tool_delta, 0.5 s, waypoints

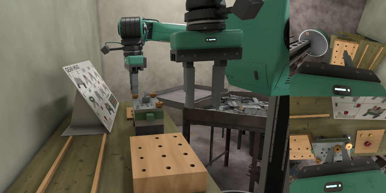R -42 145 685, 0 100 1, -24 -1 97, 23. L 104 98 348, 1 100 0, -99 1 -10, 39. Camera 1141, -1 24 97, 100 4 0

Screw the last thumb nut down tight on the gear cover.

R510414501500501403477 L500500499500500500500
